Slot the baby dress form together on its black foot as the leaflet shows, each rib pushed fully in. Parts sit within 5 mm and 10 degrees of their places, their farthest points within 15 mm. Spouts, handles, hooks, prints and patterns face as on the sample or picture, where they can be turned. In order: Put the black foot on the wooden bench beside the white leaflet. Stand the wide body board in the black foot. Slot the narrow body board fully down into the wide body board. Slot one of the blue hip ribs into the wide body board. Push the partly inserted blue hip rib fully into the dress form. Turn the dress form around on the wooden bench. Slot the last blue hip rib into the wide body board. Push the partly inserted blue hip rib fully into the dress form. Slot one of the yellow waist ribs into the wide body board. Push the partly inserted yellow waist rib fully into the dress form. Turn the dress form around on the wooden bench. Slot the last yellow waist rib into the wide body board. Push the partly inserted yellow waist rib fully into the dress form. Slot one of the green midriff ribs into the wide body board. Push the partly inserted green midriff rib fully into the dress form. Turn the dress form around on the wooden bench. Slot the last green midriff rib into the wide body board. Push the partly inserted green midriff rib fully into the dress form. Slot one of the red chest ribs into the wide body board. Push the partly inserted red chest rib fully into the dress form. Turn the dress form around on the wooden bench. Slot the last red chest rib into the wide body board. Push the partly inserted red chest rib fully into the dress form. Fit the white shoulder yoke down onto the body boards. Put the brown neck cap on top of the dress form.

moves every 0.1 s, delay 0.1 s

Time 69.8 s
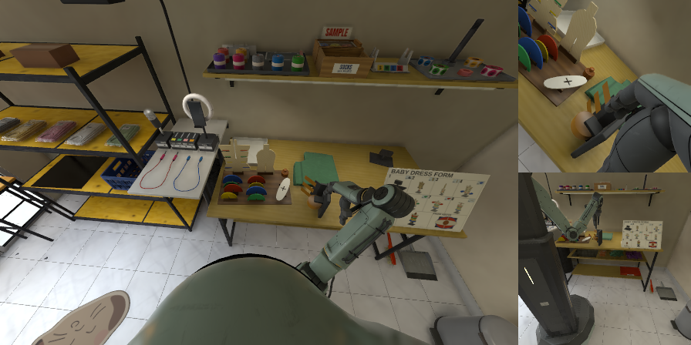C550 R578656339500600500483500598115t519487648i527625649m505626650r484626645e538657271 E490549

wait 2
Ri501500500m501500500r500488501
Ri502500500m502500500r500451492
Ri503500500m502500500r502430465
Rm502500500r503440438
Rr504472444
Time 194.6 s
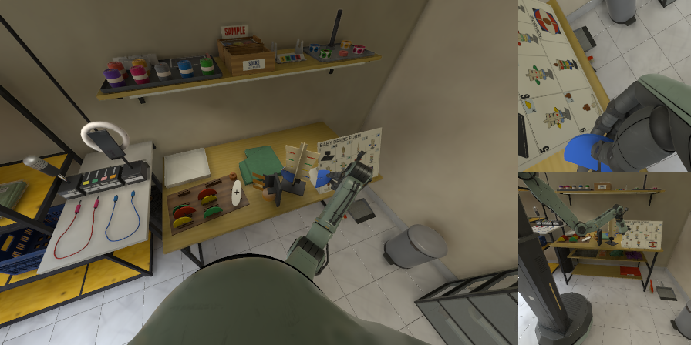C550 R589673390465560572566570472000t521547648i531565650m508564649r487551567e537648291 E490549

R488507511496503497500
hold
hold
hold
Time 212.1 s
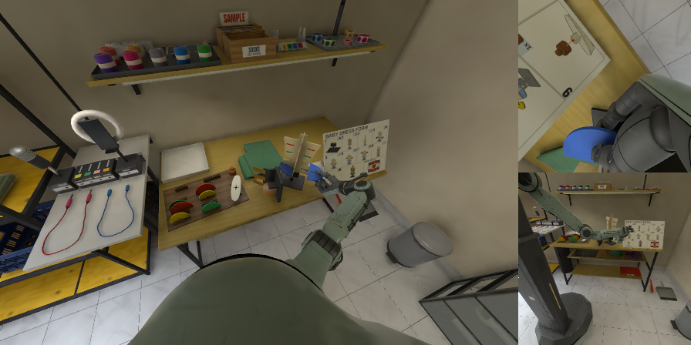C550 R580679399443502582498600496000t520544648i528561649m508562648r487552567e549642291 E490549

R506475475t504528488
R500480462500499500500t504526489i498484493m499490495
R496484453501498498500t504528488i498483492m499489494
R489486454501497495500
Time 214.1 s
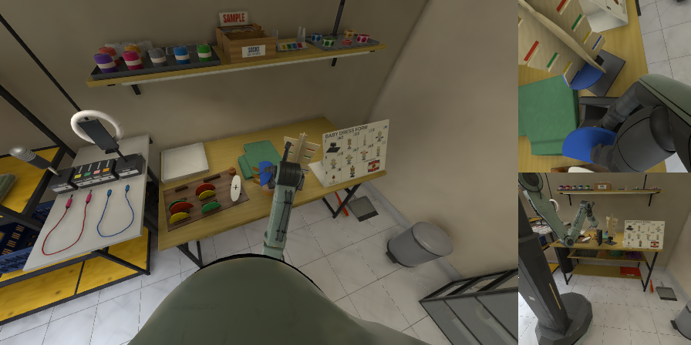C550 R506646377442553562574565514000t520543648i529560649m508562649r487552567e504662278 E490549

R450507513502494484500
R450510513502494483500
R451514512502494483500t505522492
R454517512502494483500t504521493
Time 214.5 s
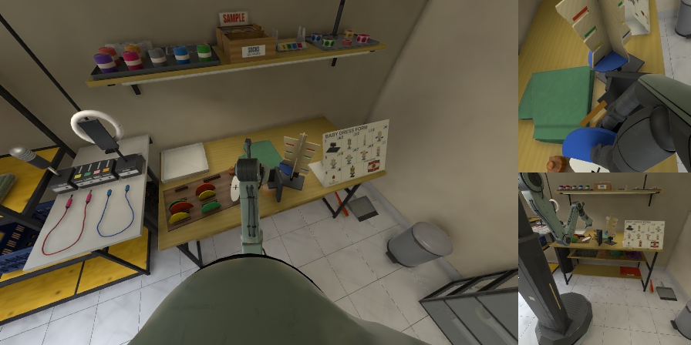C550 R485650383451565558587544524000t520543648i529560649m508562648r487552567e493662278 E490549

R456520511502495483500t505524491i497487494m499492496
R457523511502495483500t504522492i498487494m499493496
R458527511502494483500t505525490i498486493m499491495
R460530510502494483500t504522492i498487494m499493496
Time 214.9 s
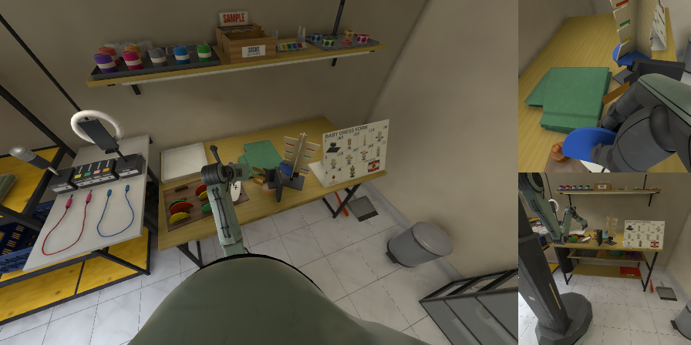C550 R466660388465575556593519532000t520543648i530560649m508562649r487552567e484662277 E490549

R464537508502495485500t505525490i496486493m499491495
R470542507502496487500t505528488i495485492m498489494
R481545505502497491500t505530487i496484492
R491544502501499496500t505529487
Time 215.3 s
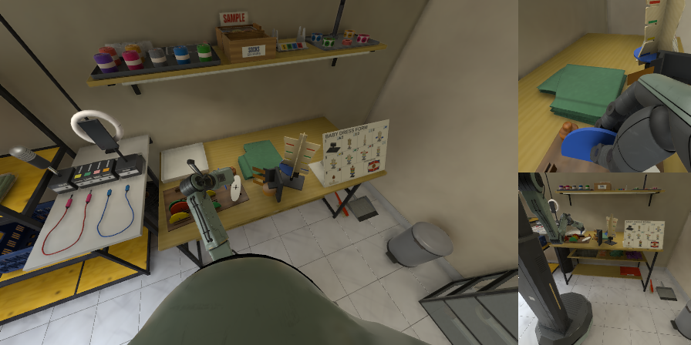C550 R451677392479580556592497539000t520544648i528561649m508562648r487552567e479662274 E490549

R498537500500500499500
R501527500i491484492m499488493
R502514500
Rt505527489i491486493m500489494
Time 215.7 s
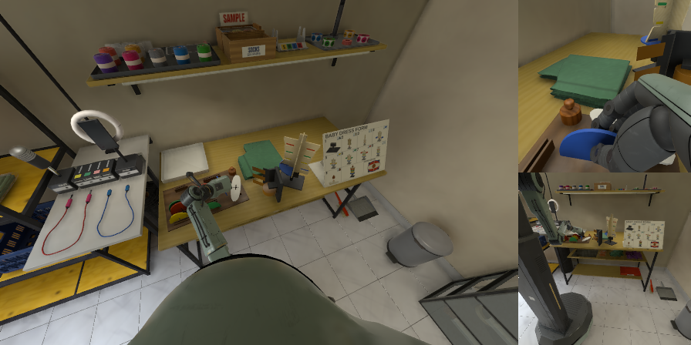C550 R450691392481580556592494539000t520543648i535558648m507563649r487552567e480662273 E490549

Rt505525491i492487494m500490495
Rt504520492i495488494m500493496
R500500500t504520493i501489495m499495498
Rt502520492i498488494
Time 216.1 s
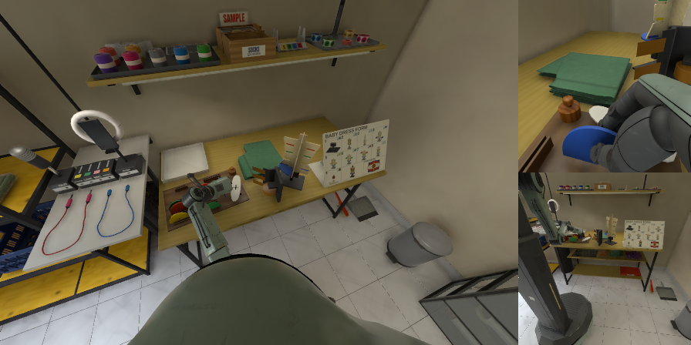C550 R450691392481580556592494539000t521543648i530560649m508562648r487552567e480662273 E490549

hold
R500499499
Rt502520493m499493496
hold
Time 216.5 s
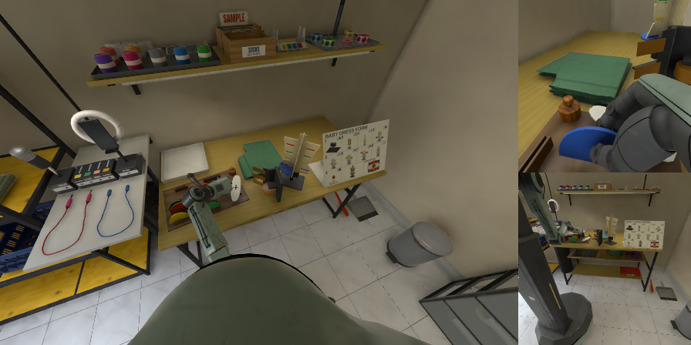C550 R450691392481580556592495539000t521543648i531560649m508562649r487552567e480662272 E490549

hold
R500502501499500499500
R500503501497501499500
R499504501496501500500
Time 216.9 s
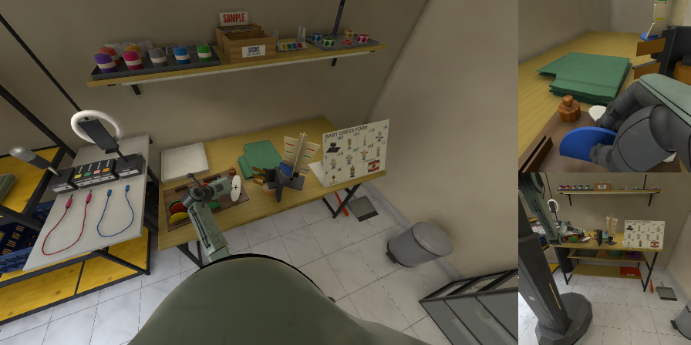C550 R450692392481581555592494539000t521543648i531560649m507562649r487552567e479662274 E490549

R499504501497501500500
R500504501497501499500t501521493m500493496
R499504501496500499500
R499504501496500500500
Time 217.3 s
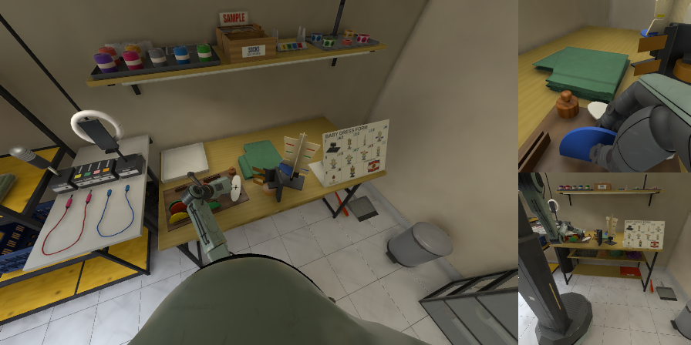C550 R450694392483585551592496538000t521543648i531560649m508562649r487552567e478661276 E490549

R500503501t500516494i497491496m500494497
R500501500499501500500t500505498i499497499m500498499
Rt500499500i500501500m499500500
Rm499501500
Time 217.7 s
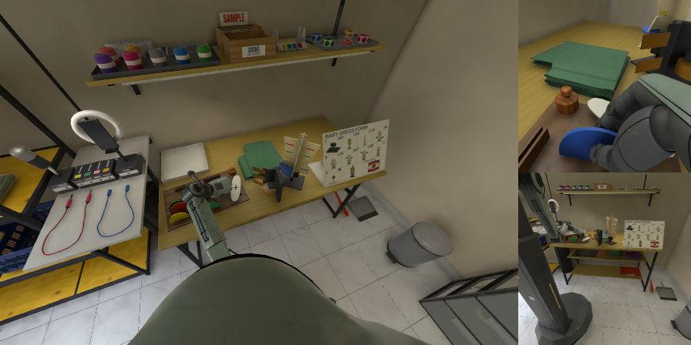C550 R450695392483586549593497537001t521542648i531560649m508563649r487552567e477660277 E490549

Rt500499500i500501500
Ri500501500m500501500
Rt500498500i500503500m500503500
Rt500497500i500503500m500504500
Ri500503500r500500501
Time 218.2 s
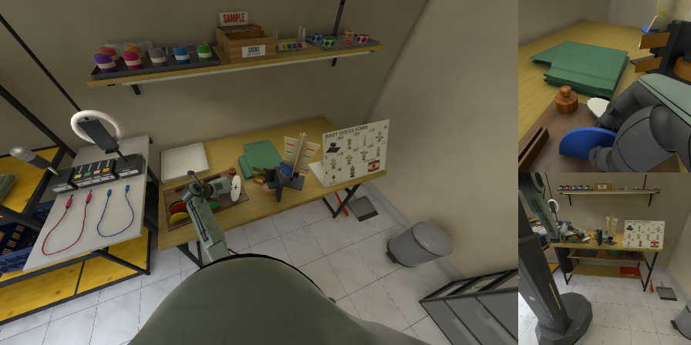C550 R450695392483586549593497537006t521539648i531563649m507566649r487552567e477660277 E490549

Rt500499500i500506500m500505500r500498506
R500500500500499500500t499501500i500506500m501504500r500499507
R500496500501498500500t499502500i500506501r500499506
R500492500502497501500t499502500r500499506
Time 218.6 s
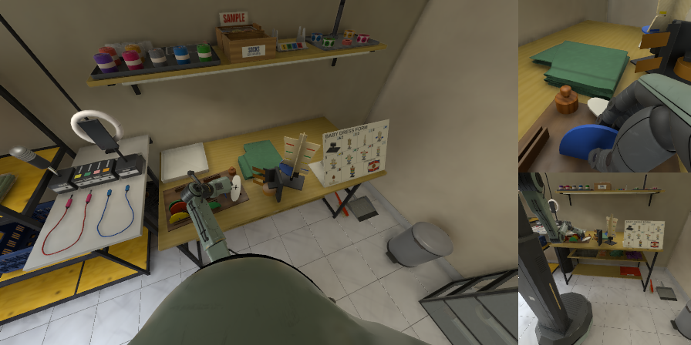C550 R450695392483586549592497538013t520538648i531570649m508571649r487550573e478660277 E490549

R500490500502497502500m500501501r500499505
R500490500502497502500r500499505
R500491500502497501500
R500492500502497501500
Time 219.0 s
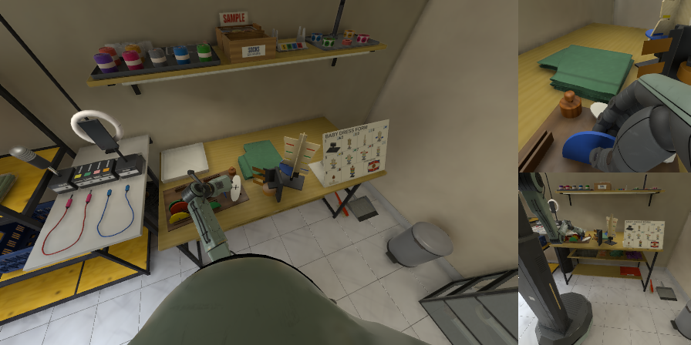C550 R449690392478584551591498542013t520540648i531572650m508572650r487549579e479661275 E490549

hold
R500499499501499500500
hold
Rt500502500i500497500m500496499
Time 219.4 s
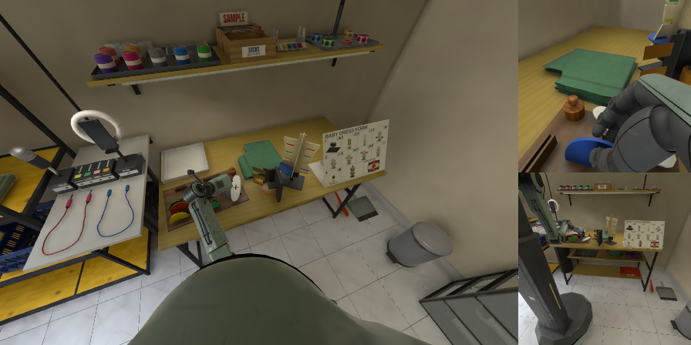C550 R449689392477583551589497545013t520540648i531572650m508572650r487549580e480662274 E490549

Rt500504500i500496500m500494499
Ri500495500m500495500
Rt500503500i500495500m500496500
Rt500503500i500495500m500496500
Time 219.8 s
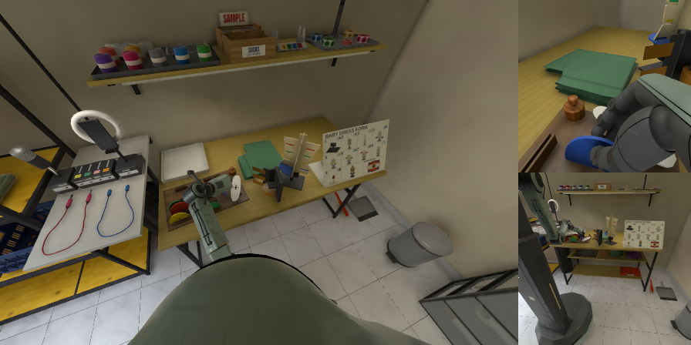C550 R449689392477582552589497545005t520543648i531567650m508567650r487549580e480662274 E490549

Rt500503500i500495500m500495500
Rt500505499i499498499m500498499
Rt502517494i498493497m499493496r500500497
Rt503529487i496488494m499488492r500500496
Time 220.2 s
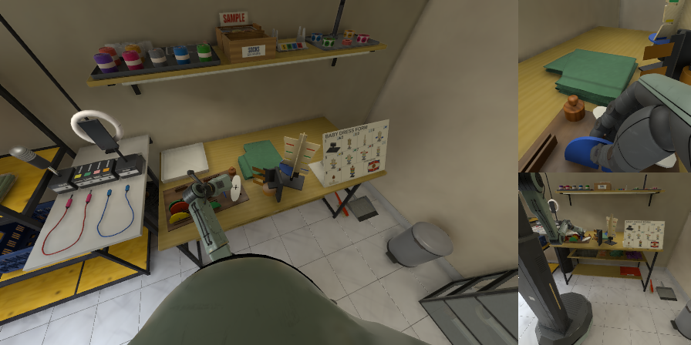C550 R449689392477582552589497545001t520544649i531564650m508564650r487549580e480662274 E490549

Rt504531486i496485493m499486492
R500496500t504531486i496484493m499485492r500500497
R500490500t503530487i497483493r500500497
R500484500r500500497
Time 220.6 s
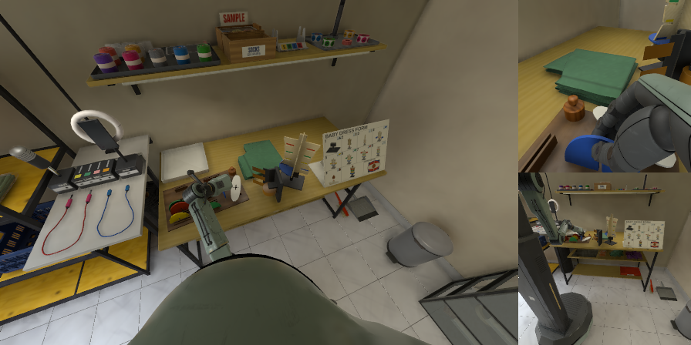C550 R449687392477582552589497545000t520546648i529564650m511564649r487549575e480662274 E490549

R500480500r500500497
R500479500t503531486i497485493m495485492r500501497
R500480500
R500485500r500501497
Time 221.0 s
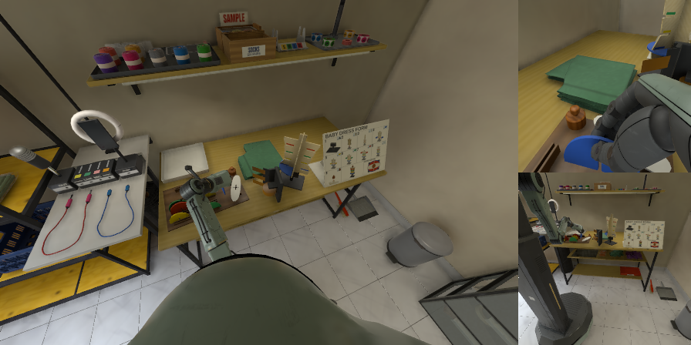C550 R449678392477582552589497545000t520546648i530564650m507564649r487550571e479661276 E490549

R500492500
hold
Rm501486492r500501498
hold
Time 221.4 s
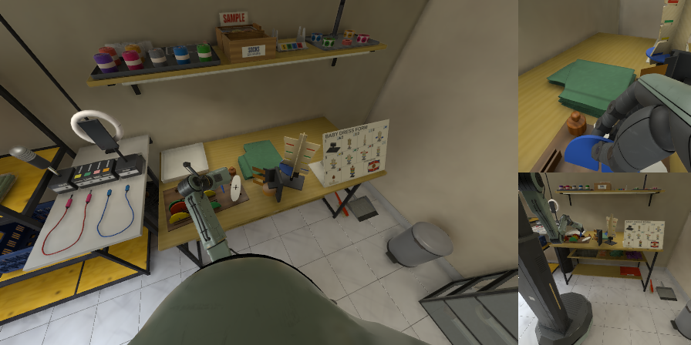C550 R449676392477582552589497545000t520546648i530564650m505563649r487550568e479661276 E490549

R503495499500501501500
R509484496501502503500
R518474491501504506500
R527468487502506509500
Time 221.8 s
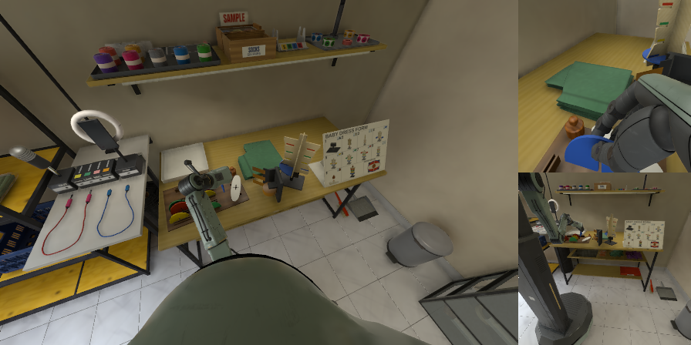C550 R453670390475581553591501542000t520546648i530564650m504563649r487551567e480661276 E490549

R533466484503508511500t502530486i497484493r500501500
R537467482503509511500
R540469481503509511500
R542472480503509511500
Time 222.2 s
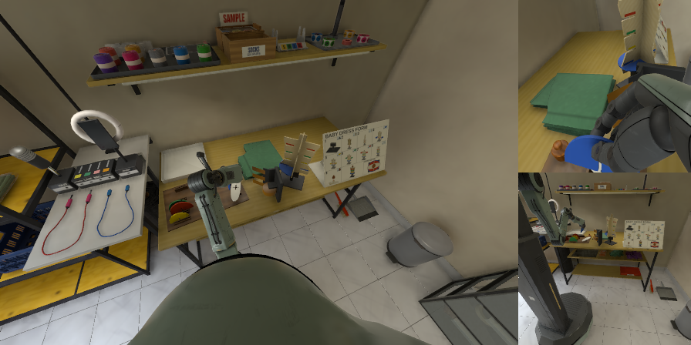C550 R469655383469573561594515531000t520546648i531564650m504563649r487552567e486663273 E490549

R544474480503510511500
R545476481503510511500
R547479483502510510500
R548482484502510509500t501530486i496484493
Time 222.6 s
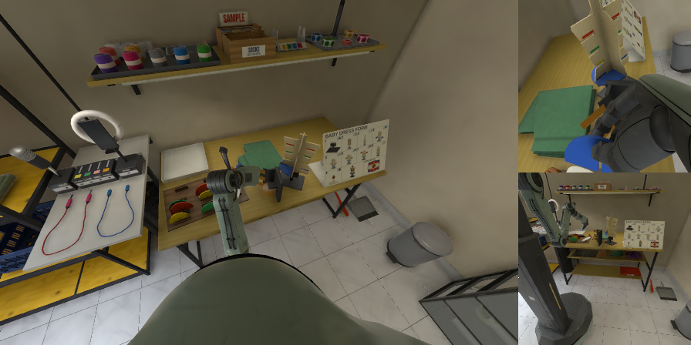C550 R491643374466564569594531516000t520546648i531564650m504563649r487552567e492664271 E490549

R550486485502510508500
R551491487501510507500
R552495489500510506500
R552498491500510505500
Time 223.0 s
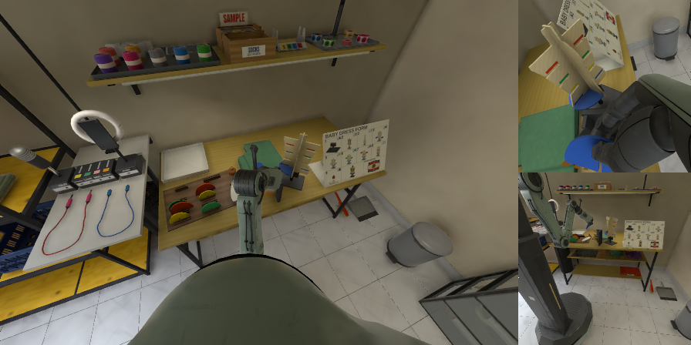C550 R511639369469560574591540505000t520546648i531564650m504563649r487552567e499665271 E490549

R553501492499510505500
R553505493498510504500t500530486i496483492m503485492
R553507495498509504500
R552508497498509504500
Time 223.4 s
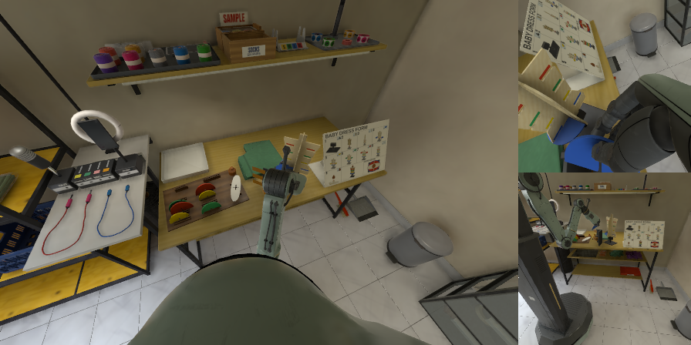C550 R534641366475559577588547492000t519546648i530564650m507564649r487552567e507664272 E490549

R552511500497508504500m500487493
R552513502497507504500
R552514504497507504500
R550516507497507504500
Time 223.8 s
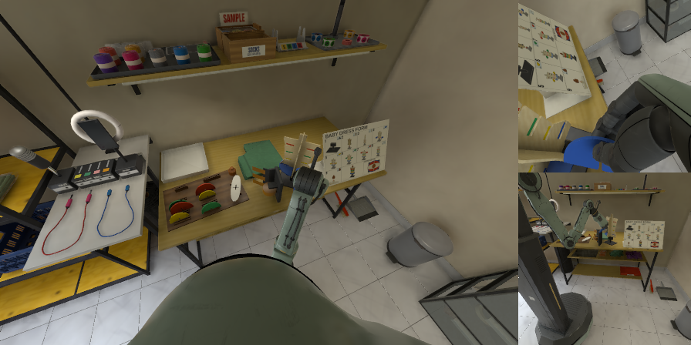C550 R557646367479561577583553481000t518547647i529563649m511565650r487552567e516662275 E490549

R549517512497505504500
R547519517496504505500
R543521524496503506500t504529487i498485494m496485492
R537522531497502507500
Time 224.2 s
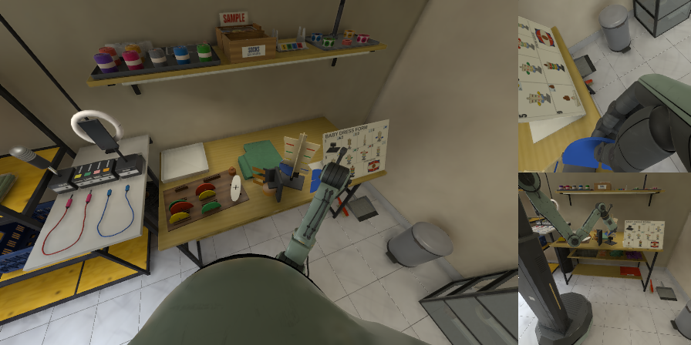C550 R578655374478563575577559473000t516547647i529562649m511565650r487552567e526657282 E490549

R527522538498500507500
R515520543499498508500t505529487i497486494m497483491
R504517541499498507500
R496512533499498506500
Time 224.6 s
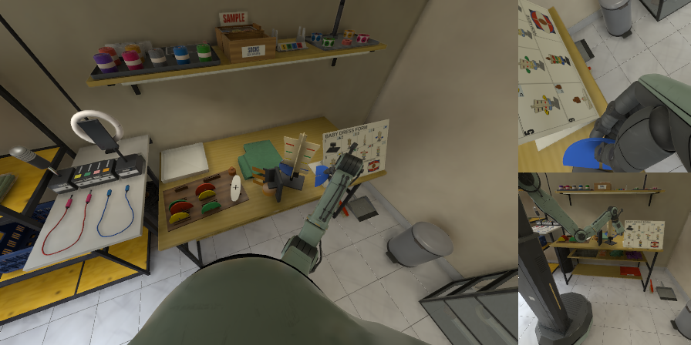C550 R586664391469561572569567473000t516547647i532562649m509566650r487552567e535648292 E490549

R493507522500498504500t507529487
R494503510
hold
hold
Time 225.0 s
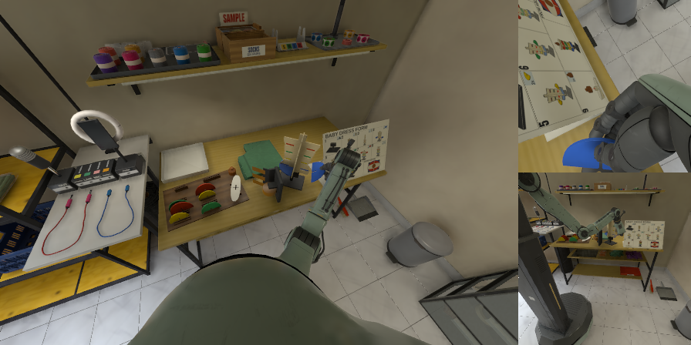C550 R584666397465560572567570475000t516547647i532562649m509566650r487552567e536646296 E490549

Rt508530487m497482490
R500500501499501500500
R500499502498503501500
R500499502497504502500
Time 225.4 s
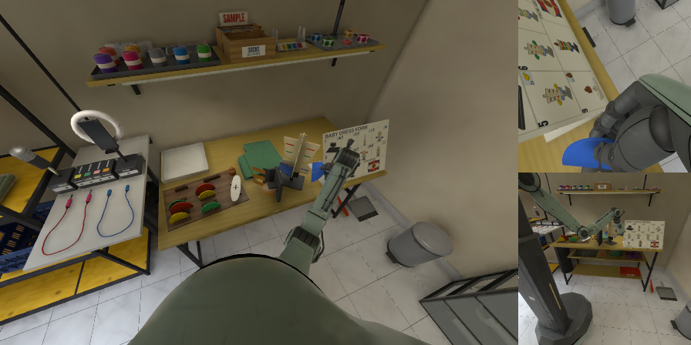C550 R584666397466561572566570472000t517547648i532562649m511565650r487552567e536645296 E490549

R499499502496504503500t508530486
R500499502495505503500
R500499502495505503500
R499500502496504503500t509530487m495482490
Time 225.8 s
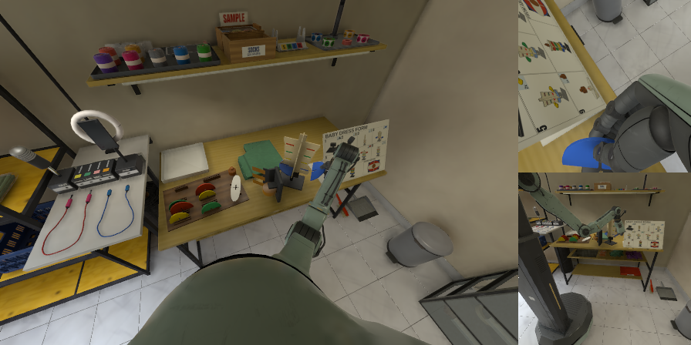C550 R584666398468564570561570463000t517547647i532562649m512565650r487552567e537642300 E490549

R500499503496504502500
R500499501497503502500
hold
Rt510531486i495485493
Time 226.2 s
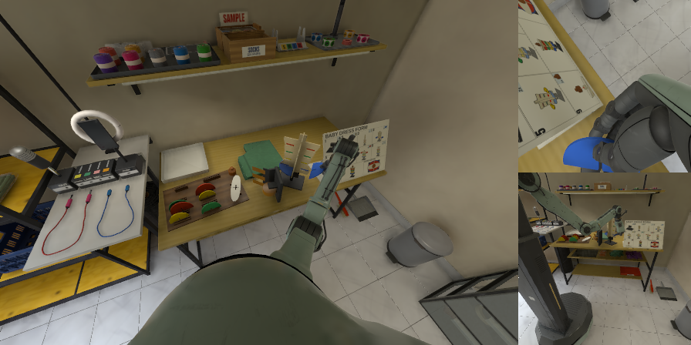C550 R584665398469566569557570458000t518546648i532562650m507565650r487552567e538640302 E490549

hold
R500500500
R500501500501499500500
R500502500502498499500
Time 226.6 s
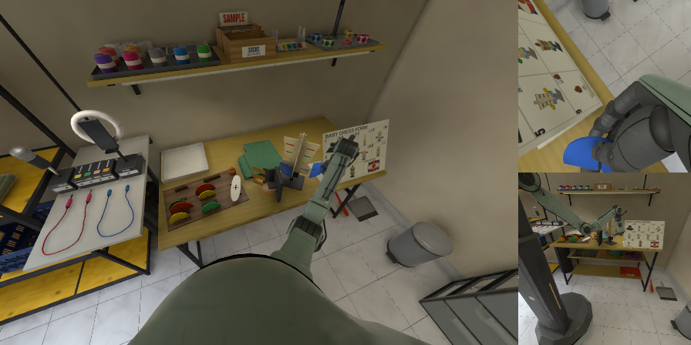C550 R584666398469566569557571458000t520546648i533563650m507564650r487552567e538640302 E490549

R499502500503497499500
R499503499504497500500
R498504500503497500500
R495505501502498499500
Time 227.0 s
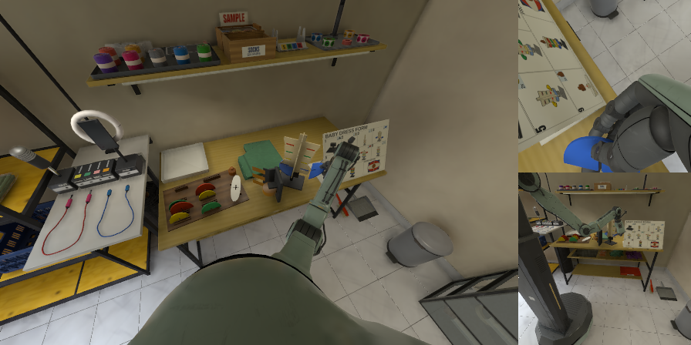C550 R584667398467563570560572464000t520546648i533563650m507564650r487552567e537642300 E490549

R492506503t507531486i494484492m500484491
R489506504500500499500
R488506504499500498500
R487506504499500497500
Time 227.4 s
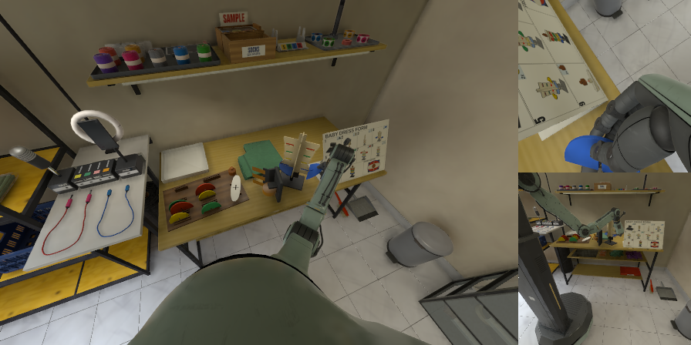C549 R580669400468563570562571465000t522546648i531563650m510563649r487552567e534644300 E490549

R489505504
hold
R497501502
hold
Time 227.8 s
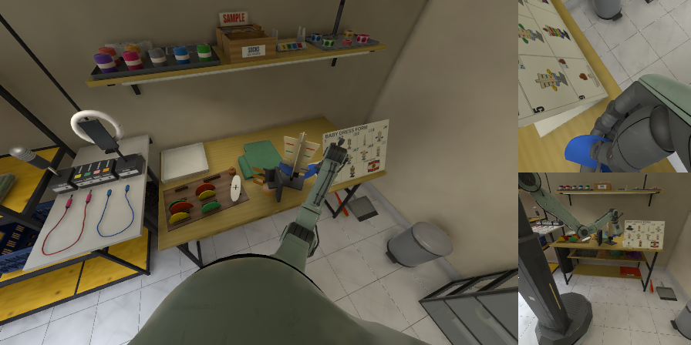C550 R577670401469564570563569465000t522546648i531563650m510563649r487552567e532645299 E490549

hold
hold
R499501500501499501500
R499502500502499502500
R500503501503499502500t504531486
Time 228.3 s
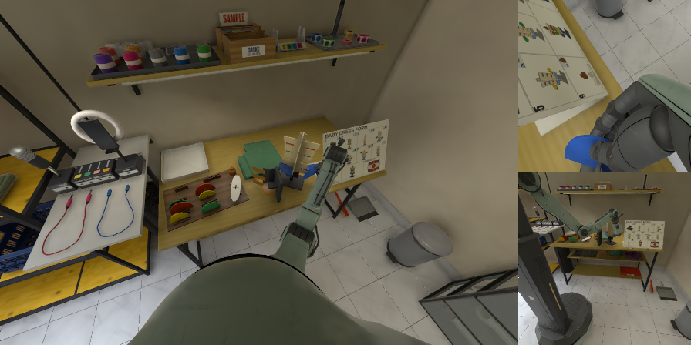C550 R577671401467563571562571466000t522546648i531563650m510563649r487552567e532645299 E490549

R499504501503499502500
R499504500503499503500
R499503500503499503500
R499503501503499502500
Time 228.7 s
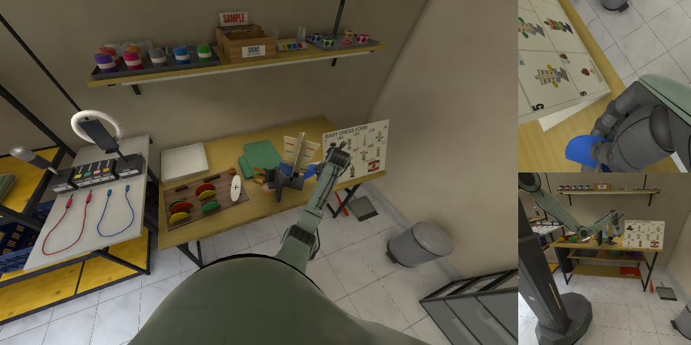C550 R577672401464558573560574470000t522546648i531563650m510563649r487552567e533646297 E490549

R499503501503499502500
R498503501503499503500
R498503501503499503500
R498504501503499502500t503531486i496485493m496486492
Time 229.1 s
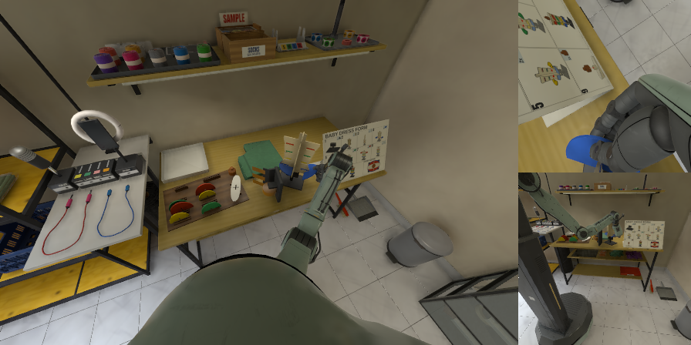C549 R577672401461553575558578475000t522546648i531563650m510563649r487552567e533647295 E490549

R498504501502499502500
R497505501502499503500
R496505501503499504500
R496507501504499509500
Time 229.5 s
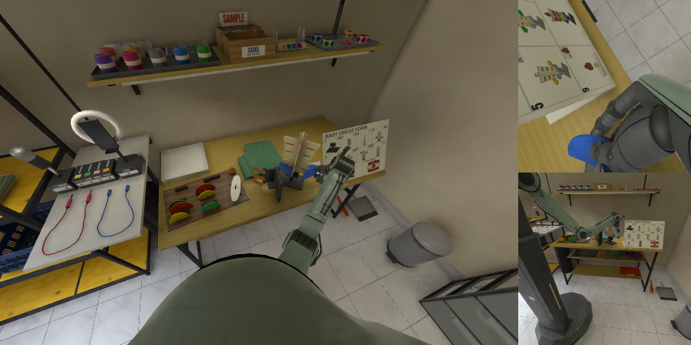C549 R577673401458548577555581479000t522546648i531564650m503562648r487552567e534648294 E490549

R496508501505499514500
R496509502505499516500t501531486i496484493m504488494
R496510502505500516500
R495510502506500516500
